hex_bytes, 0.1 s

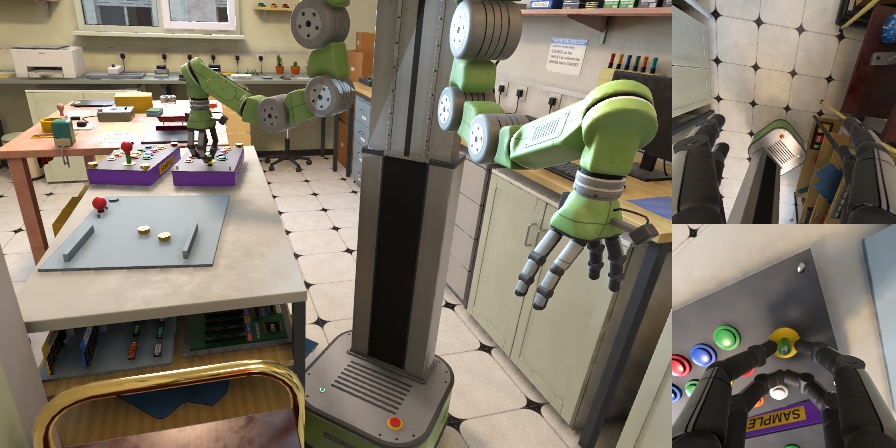R -407 413 1414, 0 100 0, -27 0 -96, 18, tips 18 -15 146, 18 20 147, -18 5 142, -18 -5 142. L 365 355 588, 0 100 0, -93 0 -37, 126, tips 18 74 147, 18 -74 147, -18 -74 147, -18 74 147. Base. Camera 494, 1 41 91, 100 -3 0

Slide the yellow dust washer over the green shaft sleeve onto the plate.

80080081F800800800F8A800800800800800800800800800800800800800800800800800800000800800800800800800800800800800800800800800800
